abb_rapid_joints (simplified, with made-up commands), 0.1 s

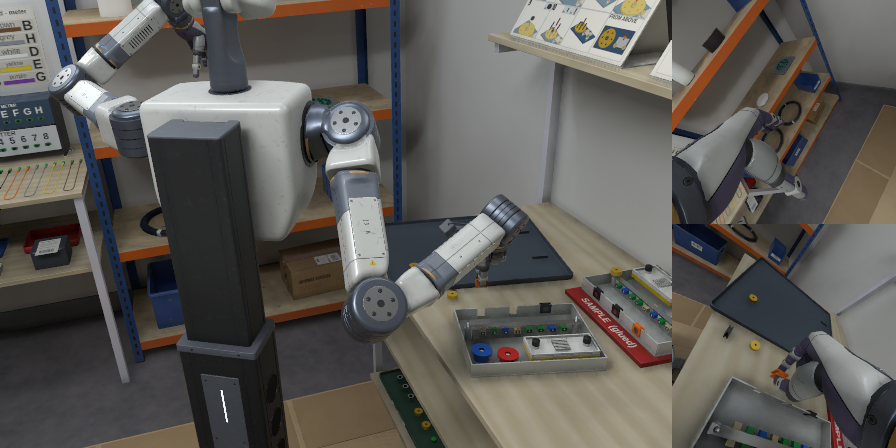R joints -48 11 66 128 77 -80 -48, 168 -475 96, 1 0 -100, 98 20 1, 0, tips 15 36 124, 16 55 125, 6 45 63, -10 43 56, -22 42 51. L joints 95 57 -58 103 75 -98 40, 551 297 464, 0 0 -100, -100 0 0, 96, tips 15 12 123, 21 -106 124, 4 -106 125, -13 -107 122, -28 -104 102. Torso joints 765. Base. Camera -1025 -498 814, 86 25 -44, 25 -97 -6
T_ROB_R: MoveAbsJ [-48.3,11.1,66.1,128.1,77.4,-79.6,-47.9], v10, fine, tool0;
T_ROB_R: g_MoveTo 0.0;
T_ROB_R: Set_thumb [14.9,35.7,123.8];
T_ROB_R: Set_index [16.1,55.4,125.1];
T_ROB_R: Set_middle [6.4,44.9,62.9];
T_ROB_R: Set_ring [-10.0,42.7,56.1];
T_ROB_R: Set_little [-21.9,41.9,51.3];
T_ROB_L: MoveAbsJ [95.5,57.4,-58.4,103.2,74.9,-97.7,40.2], v10, fine, tool0;
T_ROB_L: g_MoveTo 96.0;
T_ROB_L: Set_thumb [15.1,12.0,123.1];
T_ROB_L: Set_index [21.1,-105.7,124.2];
T_ROB_L: Set_middle [4.0,-106.2,125.3];
T_ROB_L: Set_ring [-12.5,-106.9,121.5];
T_ROB_L: Set_little [-28.1,-104.4,102.2];
Set_torso [765.4];
Set_base [0.0,0.0,0.0];

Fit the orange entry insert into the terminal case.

T_ROB_R: MoveAbsJ [-49.3,9.4,64.6,123.6,78.5,-78.6,-56.5], v300, fine, tool0;
T_ROB_R: Set_thumb [16.0,48.3,119.4];
T_ROB_R: Set_index [18.1,42.5,120.1];
T_ROB_R: Set_ring [-10.1,43.0,56.1];
T_ROB_R: Set_little [-21.2,41.1,50.9];
T_ROB_L: MoveAbsJ [95.6,57.2,-58.5,102.9,74.9,-97.8,40.2], v20, fine, tool0;
Set_base [0.0,-0.1,0.0];
